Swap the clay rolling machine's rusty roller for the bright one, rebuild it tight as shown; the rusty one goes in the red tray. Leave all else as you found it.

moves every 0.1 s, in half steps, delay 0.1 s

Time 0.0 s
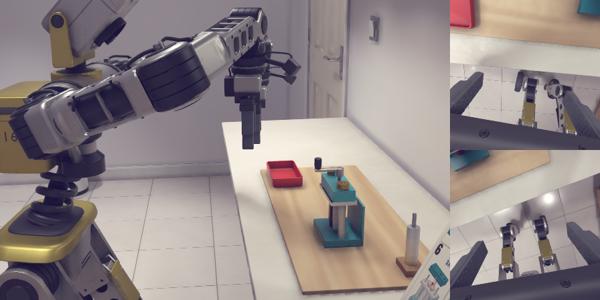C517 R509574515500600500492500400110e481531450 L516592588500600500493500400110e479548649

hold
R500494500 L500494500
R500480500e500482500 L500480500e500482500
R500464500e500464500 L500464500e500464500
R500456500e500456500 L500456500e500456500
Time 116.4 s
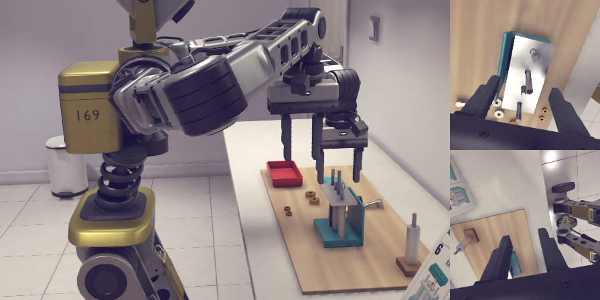C517 R530572479500600500400500494037e493532419 L559611545500600500400500494069e529541609

L500526500
L500512500
L500508500500500500460
L500504500500500500460
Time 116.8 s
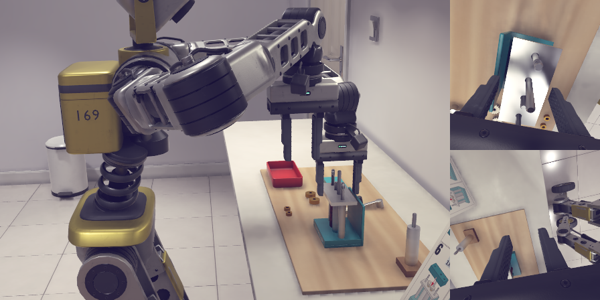C517 R530572479500600500400500494037e493532419 L559615545500600500400500494063e529543609

L500500500500500500460
L500500500500500500490
L500496500500500500490
L500478500500500500490e498480501
L500456498
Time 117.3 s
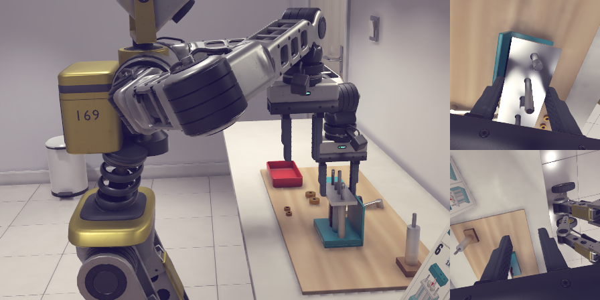C517 R530572479500600500400500494037e493532419 L559615545500600500400500494055e529543609

L500434500
L500420500
L499416504
L498418510e491458512
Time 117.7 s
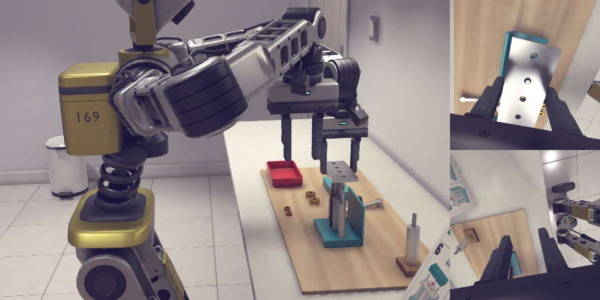C517 R530572479500600500400500494037e493532419 L559600545500600500400500494056e529536610

L489430528e487460530
L481448545e483470545
L480474549e481484551
L482496547500500500500e481494551
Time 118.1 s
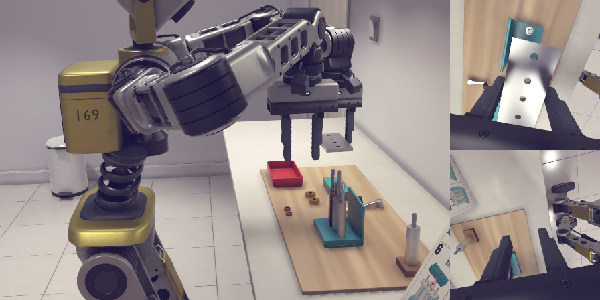C517 R530572479500600500400500494037e493532419 L556586552500600500400500494056e526528616

L477520560
L471540577
L469558583
L467572583
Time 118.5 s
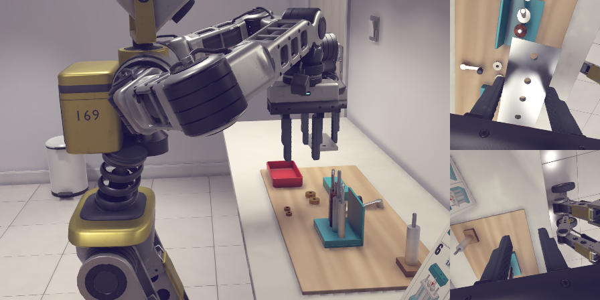C517 R530572479500600500400500494037e493532419 L551592567501600500400501494056e521529630

L468580579e461532569
L469582575
L471582575
L471584575
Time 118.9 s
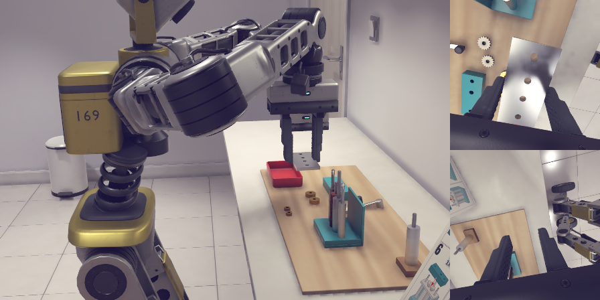C517 R530572479500600500400500494037e493532419 L543612586500600500400500494056e510539648

L472584573
L472580571
L478564558e464522530
L482546541e475510519
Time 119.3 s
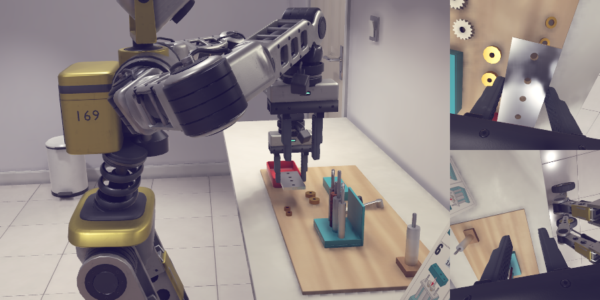C517 R530572479500600500400500494037e493532419 L538628600500600500400500494056e502546655

L490524522
hold
hold
hold
hold
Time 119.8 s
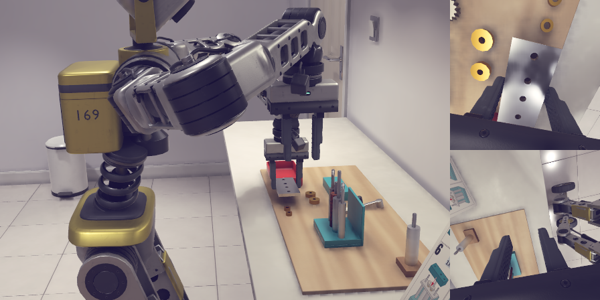C517 R530572479500600500400500494037e493532419 L536633604500600500400500494056e499548658

L500516500
L500532500
L500534500
L500524500
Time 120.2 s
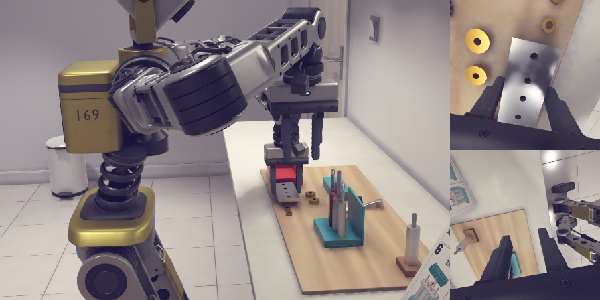C517 R530572479500600500400500494037e493532419 L537638604500600500400500494056e500550657

L500514500
L500508500500500500511
hold
hold
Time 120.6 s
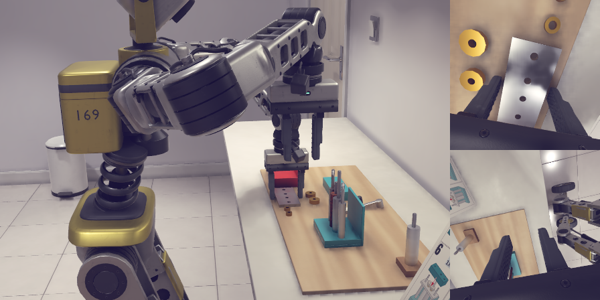C517 R530572479500600500400500494037e493532419 L537640604500600500400500494067e500551657

L500500500
R505500503 L500496500
R530506513 L500476500
R560514525 L503452495496500501490
R586532535 L514430475480500499500
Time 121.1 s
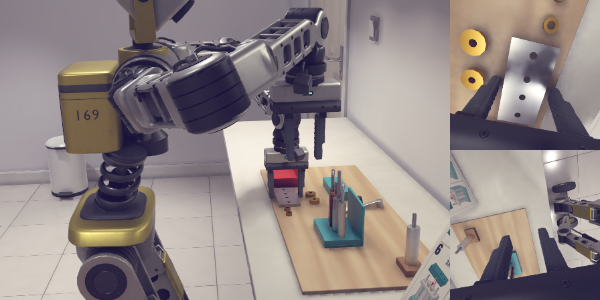C517 R533573481500600500400500494037e495531421 L536638604500600500400500495067e500550657

R601548541e574492551 L524420450461500499490
R603560544e575500557 L533420434449500498500
R603564544e572510561 L539426425443500496495
R603568542e568514566 L543442418441500496500
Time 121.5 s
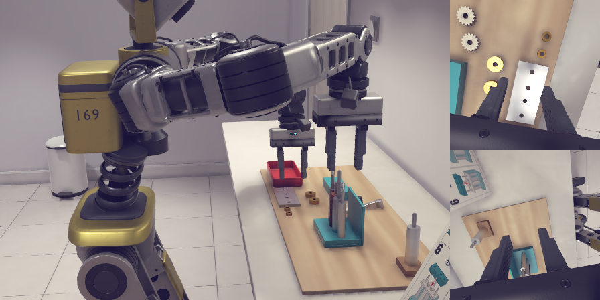C517 R553582489500600499400500494037e511530431 L541622595501597475400500494046e495547660

R601568541e565520571 L546456412441500496500
R601568541500502498500 L549468407443500498500
R597566540 L549476407445500497500
R582556535 L544486422451500496500e527546474
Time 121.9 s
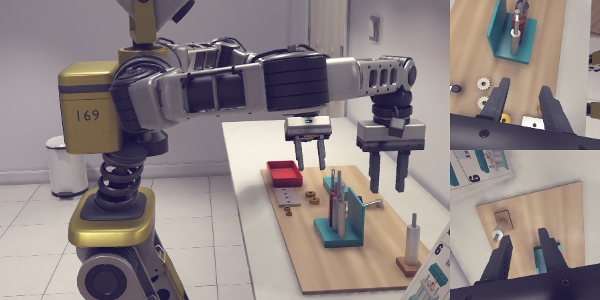C517 R575597498499600499400499494037e526534447 L551611576503577437400500495041e498552658

R559540527 L531492442464500497500
R532520514 L516496469480498499500
R512506503 L505500489
hold
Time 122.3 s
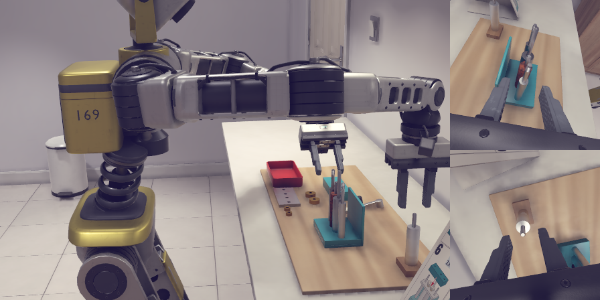C517 R588606504499600500400499495037e533540460 L558609563505557418400500494041e502560654

hold
R500500500
hold
R502514500 L499512487
R501538502 L499530461502502500500
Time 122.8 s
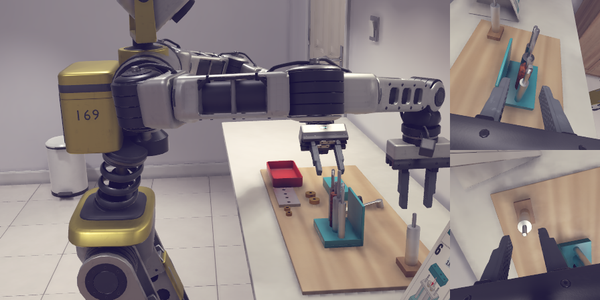C517 R589606504500600500400500495037e533541460 L559609562505557418400500494041e503561653

R501554504 L502542443
R501554504 L503542439
R500542502 L504534451
R500528500 L501522469
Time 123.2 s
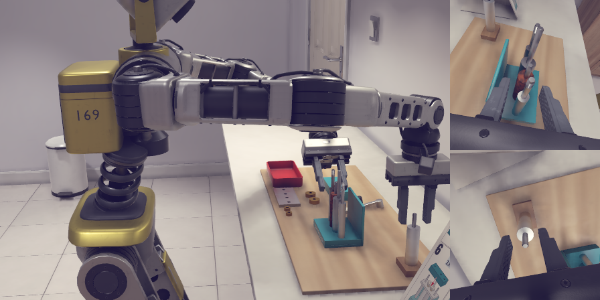C517 R589616505500600500400500495037e533545462 L559616552504558418400500495041e508565647

R500516500 L499510485
R500510500 L499506494
R500506500500500500463 L501504496500500500460
hold
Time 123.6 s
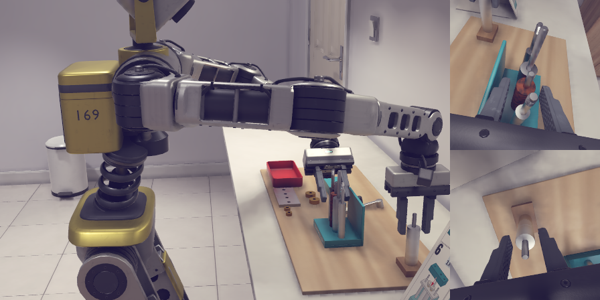C517 R589620505500600500400500495037e534547462 L559619548504558418400500495041e510567644

hold
hold
R500494500 L498488500e501486504
R500480500 L498466500e502474509
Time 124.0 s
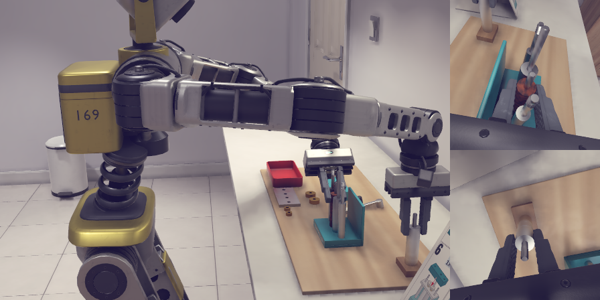C517 R589621505500600500400500495024e534548462 L559620547504558418400500495024e510567644

R500462500 L500440500e504464509
R500446500 L500424500e501458513
R499434504 L492426500e496458516
R495428511 L477444503
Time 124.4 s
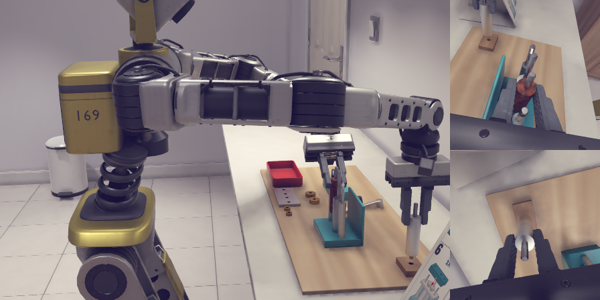C517 R589614505500600500400500495024e533544461 L559609547504558419400500495024e511560646

R489434526 L457468508500500500500
R481448545 L435490515504500499500
R474464564 L434508535515500499500
R469476575 L456522563531500501500e473458526
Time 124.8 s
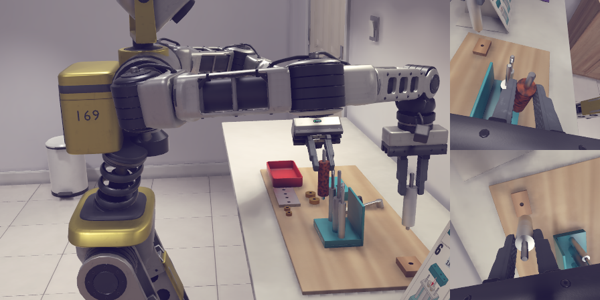C517 R586599512500600500400500495024e534537464 L548601550505560420400500494024e504552653

R468484579 L479532587542500504500e481452520
R468488579 L490536600550500504500e482454514
R468488581 L494538608555500503500e488460507
R466488580 L493538612557502504500e491468504
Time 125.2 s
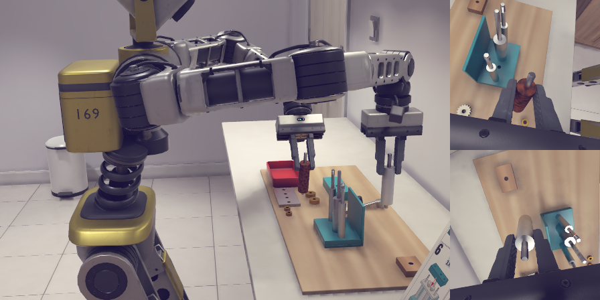C517 R579596529500600500400500495024e536534474 L543608569503583444400500494024e500542657

R464488573 L495536614557500504500e496474499
R457492566 L495534614557500504500e498478500
R450496552502500500500 L495532614557500504500e503480495
R444502536 L495530614557500504500e509482490
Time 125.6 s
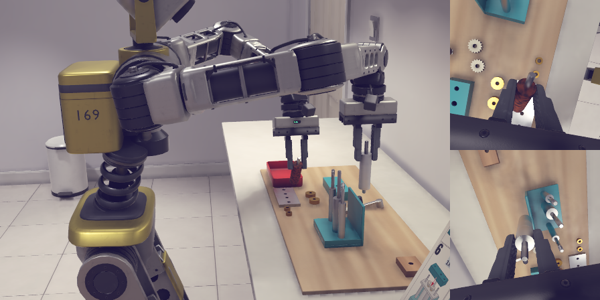C517 R572594543500600500400500495024e536533481 L542615590501597477400500494024e499538657

R445504522 L495528614559500504500e510498492
R454502511 L495528614559500502500e510510494
R470500505e499490498 L493528614557502502500e507522496
R487500501 L493524612557502504500e506530499
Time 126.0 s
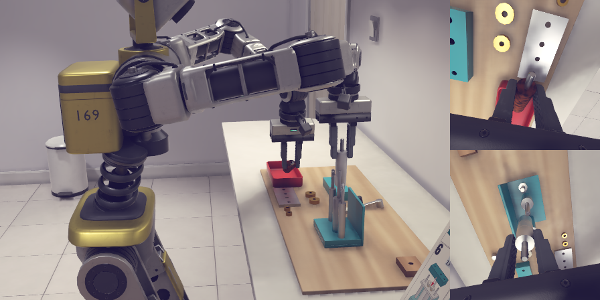C517 R560595549500600500400500495024e536532481 L540622615499598519400500494024e500538656

L496520600550500504500e509532496
L497514578540500504500e510526494
L498508551529500501500e507516496
hold
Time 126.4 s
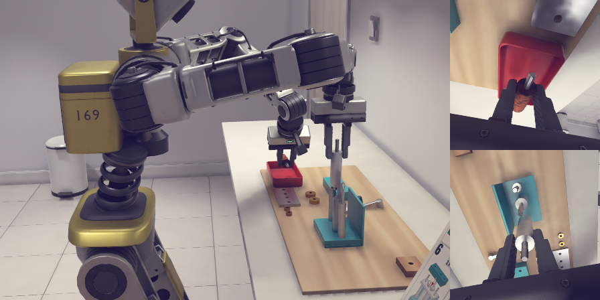C517 R559595549500600500400500495024e536531481 L539627636497585552400500495024e501544656

L499500506504500501500
hold
hold
R500522500 L500512500
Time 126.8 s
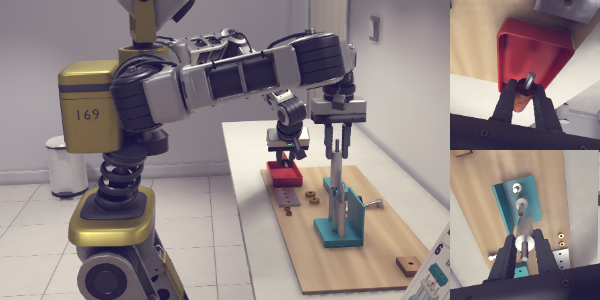C517 R559595549500600500400500495024e536531481 L539627639497582557400500495024e502545656

R501546502 L502526500
R501562502e502516507 L504532501e505524495
R500566498e505534505 L502528500e501532496
R499558498 L498522500
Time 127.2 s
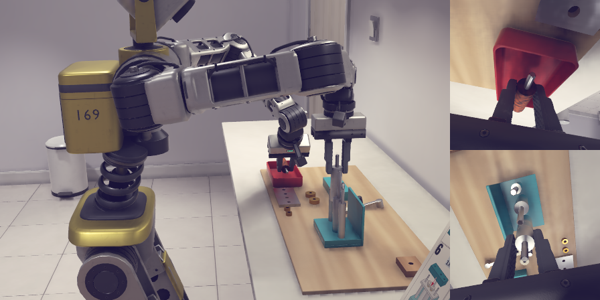C517 R559606549500600500400500495024e536534482 L539633639497582557400500495024e503548655

R499548496500500500500 L498516500
R500532498 L500508500
R500522500
R500516500 L500500500
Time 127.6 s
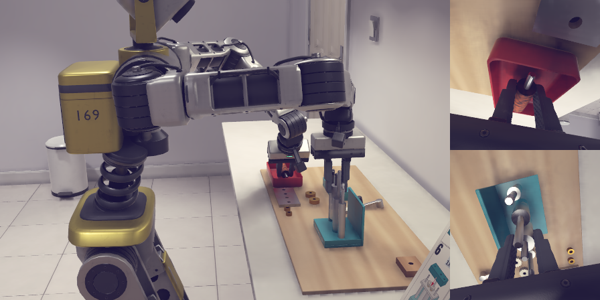C517 R559616549500600500400500494024e537542483 L539636639497582557400500495024e503551655

R500514500
R500508500
hold
hold
